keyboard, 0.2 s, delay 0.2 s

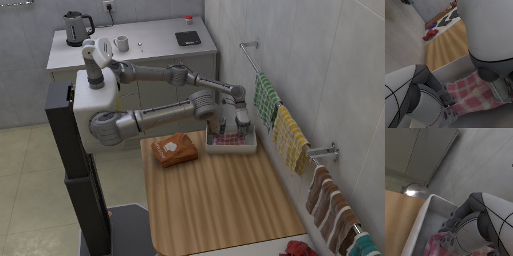R 99 1352 1594, 0 100 -6, 30 6 95, 0, tips 17 42 134, 27 55 135, 5 56 136, -11 52 132. L 227 1353 1589, 0 100 -5, -24 5 97, 0, tips 17 -39 135, 25 -55 136, 6 -53 136, -11 -51 131. Base. Camera 1400, -2 63 77, 100 3 0

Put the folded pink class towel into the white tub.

R> f6 w2 L> f6 w2
